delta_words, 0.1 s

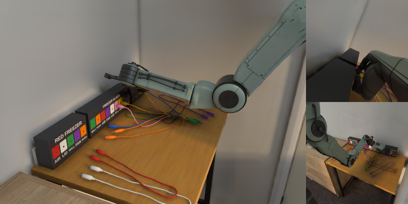R -66 449 1071, -7 90 42, 41 -36 84, 0, tips 21 44 128, 25 67 131, 8 54 76, -14 51 67. Camera 494, 0 41 91, 100 0 0

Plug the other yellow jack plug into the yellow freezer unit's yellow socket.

R left 12 up 1 away 3 tipaway 0t506523486i505478484m500500501r500500500
